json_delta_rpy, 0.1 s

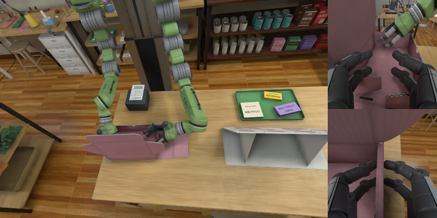R 682 -117 33, 75 3 -66, 6 -100 3, 7, tips 18 -14 142, 18 9 141, -18 9 141, -18 -14 142. L 638 90 89, 19 -95 -24, -98 -19 -5, 35, tips 18 25 147, 18 -26 146, -18 -28 148, -18 26 147. Base. Camera 956 291 829, -54 -15 -83, -6 99 -14

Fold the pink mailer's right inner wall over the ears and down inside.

{"right": {"grip": 0.00, "thumb": {"thumb_x": 0.0, "thumb_y": 7.7, "thumb_z": -0.9}, "index": {"index_x": 0.0, "index_y": -6.9, "index_z": -1.2}, "middle": {"middle_x": 0.0, "middle_y": -7.1, "middle_z": -0.9}, "ring": {"ring_x": 0.0, "ring_y": 6.7, "ring_z": -1.4}}}
